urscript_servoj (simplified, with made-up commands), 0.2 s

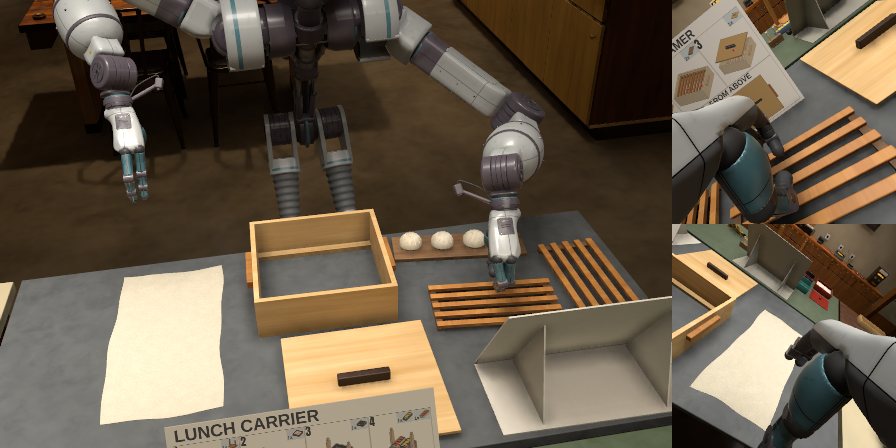R joints 49 126 -38 134 82 -28 40, 494 -488 270, 0 0 -100, 100 0 0, 119, tips 21 -14 152, 30 130 154, 6 130 155. L joints 73 45 -44 93 45 -67 26, 845 281 71, 1 -1 -100, -99 15 -1, 12, tips 24 -34 134, 26 -79 135, 8 -55 93. Torso joints 443. Base. Camera 2046 -291 1125, -82 14 -56, 20 98 -4
right: servoj([0.8585, 2.1911, -0.6556, 2.3309, 1.4390, -0.4928, 0.6984])
right: rq_move(0)
right: set_thumb([0.021, -0.014, 0.152])
right: set_index([0.030, 0.130, 0.154])
right: set_middle([0.006, 0.130, 0.155])
left: servoj([1.2806, 0.7811, -0.7702, 1.6197, 0.7914, -1.1767, 0.4492])
left: rq_move(228)
left: set_thumb([0.024, -0.034, 0.134])
left: set_index([0.026, -0.079, 0.135])
left: set_middle([0.008, -0.055, 0.093])
set_torso([0.443])
set_base([0.000, 0.000, 0.0000])

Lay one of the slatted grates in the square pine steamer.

left: servoj([1.2801, 0.7807, -0.7703, 1.6199, 0.7896, -1.1763, 0.4502])
left: rq_move(231)
left: set_thumb([0.024, -0.035, 0.132])
left: set_index([0.026, -0.077, 0.134])
left: set_middle([0.009, -0.055, 0.091])
